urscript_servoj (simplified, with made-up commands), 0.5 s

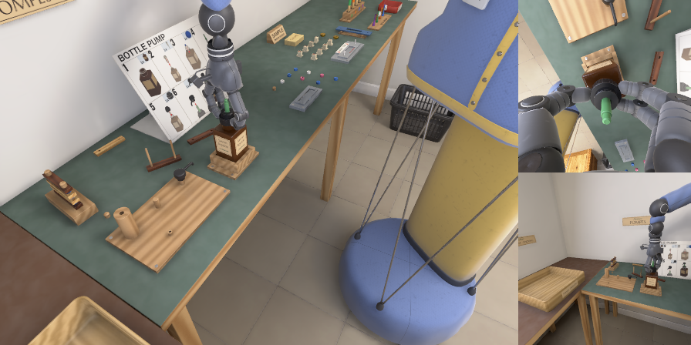R joints 113 45 -124 121 -68 5 -121, 647 -263 151, 0 -1 -100, 23 -97 1, 37, tips 0 -31 158, 15 29 160, -15 29 160. Torso joints 717. Base. Camera 829 449 651, -25 -68 -69, -93 38 -3
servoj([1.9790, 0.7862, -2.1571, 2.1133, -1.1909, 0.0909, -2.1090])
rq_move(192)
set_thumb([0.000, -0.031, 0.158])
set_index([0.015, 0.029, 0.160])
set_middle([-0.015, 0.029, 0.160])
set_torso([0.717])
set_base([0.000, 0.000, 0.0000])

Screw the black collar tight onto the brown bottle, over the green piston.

servoj([1.9612, 0.7904, -2.1373, 2.1085, -1.2061, 0.0869, -1.1729])
rq_move(217)
set_thumb([0.000, -0.022, 0.155])
set_index([0.015, 0.023, 0.157])
set_middle([-0.015, 0.023, 0.157])
set_torso([0.718])
set_base([0.000, 0.000, -0.0001])
